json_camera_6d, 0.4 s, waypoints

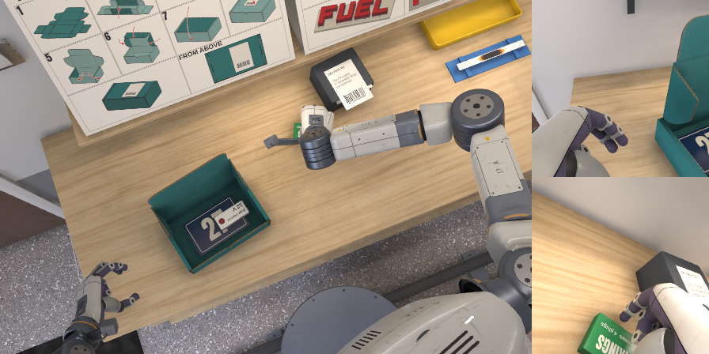R 105 -115 1378, 1 24 97, 6 -97 24, 43, tips 15 7 124, 15 87 125, 7 43 74, -10 40 66, -22 40 59. L -296 226 1163, 48 -6 87, 49 84 -21, 50, tips 15 -14 125, 23 -79 125, 6 -80 125, -9 -40 66, -21 -39 60. Base. Camera 1332, -1 -24 -97
{"right": {"position": [0.105, -0.115, 1.378], "rotation": [-0.998, -0.057, 0.029, 0.062, -0.969, 0.237], "gripper": 0.043, "thumb": [0.015, 0.007, 0.124], "index": [0.015, 0.087, 0.125], "middle": [0.007, 0.043, 0.074], "ring": [-0.010, 0.040, 0.066], "little": [-0.022, 0.040, 0.059]}, "left": {"position": [-0.296, 0.226, 1.163], "rotation": [0.724, -0.532, -0.438, 0.491, 0.844, -0.215], "gripper": 0.050, "thumb": [0.015, -0.014, 0.125], "index": [0.023, -0.079, 0.125], "middle": [0.006, -0.080, 0.125], "ring": [-0.009, -0.040, 0.066], "little": [-0.021, -0.039, 0.060]}, "base": [0.000, 0.000, 0.000]}

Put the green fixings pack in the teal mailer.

{"right": {"position": [0.105, -0.114, 1.383], "rotation": [-0.998, -0.057, 0.028, 0.062, -0.970, 0.236], "gripper": 0.042, "thumb": [0.015, 0.009, 0.124], "index": [0.015, 0.084, 0.125], "middle": [0.007, 0.043, 0.074], "ring": [-0.010, 0.040, 0.065], "little": [-0.021, 0.040, 0.059]}, "left": {"position": [-0.296, 0.226, 1.163], "rotation": [0.724, -0.532, -0.438, 0.491, 0.844, -0.215], "gripper": 0.050, "thumb": [0.015, -0.014, 0.125], "index": [0.023, -0.080, 0.126], "middle": [0.006, -0.080, 0.125], "ring": [-0.009, -0.040, 0.066], "little": [-0.021, -0.039, 0.060]}, "base": [0.000, 0.000, 0.000]}
